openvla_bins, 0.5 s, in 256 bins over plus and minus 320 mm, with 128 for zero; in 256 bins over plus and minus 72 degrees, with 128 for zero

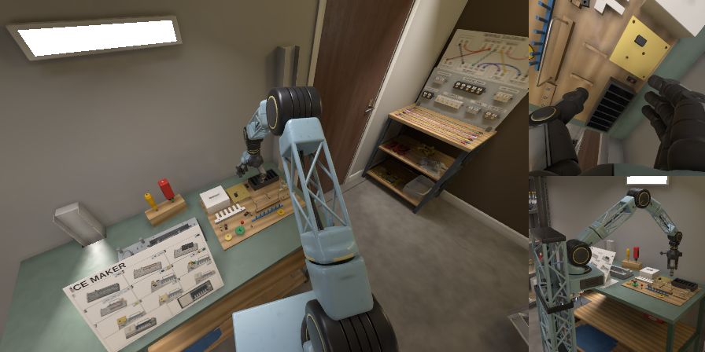R -69 -1 1152, -6 70 71, -86 -40 33, 99, tips 0 -62 176, 30 60 178, 0 60 178, -30 60 178. Base. Camera 928, 0 -73 -69

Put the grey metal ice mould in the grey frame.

150 119 155 124 160 154 167 128 128 128 128 128 128 128 128 128 128 128 128 128 128 128
